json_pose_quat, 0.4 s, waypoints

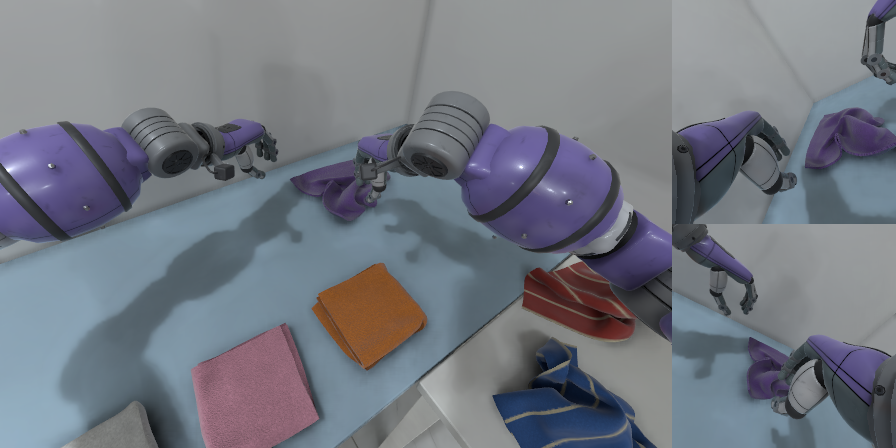R 576 -103 950, 19 6 -98, 96 19 20, 26, tips 15 26 124, 21 68 125, 4 68 125, -12 68 121. L 681 87 940, 35 -21 -91, -79 47 -41, 27, tips 15 -26 124, 21 -68 125, 4 -68 125, -12 -68 121. Base. Head -6 46. Camera 179 -8 1272, 69 -7 -72, -10 -100 0
{"right": {"position": [0.576, -0.103, 0.950], "rotation": [0.054, 0.630, 0.770, 0.083], "gripper": 0.026, "thumb": [0.015, 0.026, 0.124], "index": [0.021, 0.068, 0.125], "middle": [0.004, 0.068, 0.125], "ring": [-0.012, 0.068, 0.121]}, "left": {"position": [0.681, 0.087, 0.940], "rotation": [0.102, -0.484, 0.850, -0.181], "gripper": 0.027, "thumb": [0.015, -0.026, 0.124], "index": [0.021, -0.068, 0.125], "middle": [0.004, -0.068, 0.125], "ring": [-0.012, -0.068, 0.121]}, "base": [0.000, 0.000, 0.000], "head": [-0.098, 0.801]}

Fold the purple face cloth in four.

{"right": {"position": [0.612, -0.060, 0.907], "rotation": [0.042, 0.796, 0.603, 0.033], "gripper": 0.027, "ring": [-0.012, 0.067, 0.122]}, "left": {"position": [0.731, 0.051, 0.900], "rotation": [0.089, -0.453, 0.871, -0.171]}, "head": [-0.100, 0.801]}
